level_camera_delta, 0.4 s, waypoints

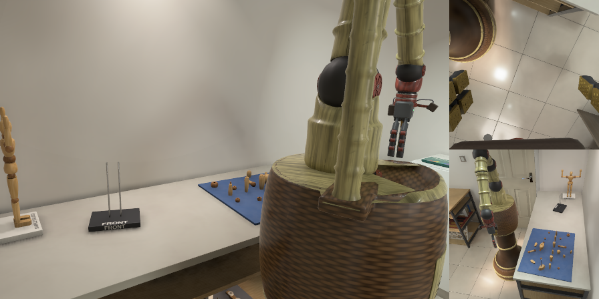R 603 270 1124, 0 100 0, 54 0 84, 132. Base. Camera 1341, 1 24 97, 100 -3 0

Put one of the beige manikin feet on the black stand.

R500500500500500500500 B499490500
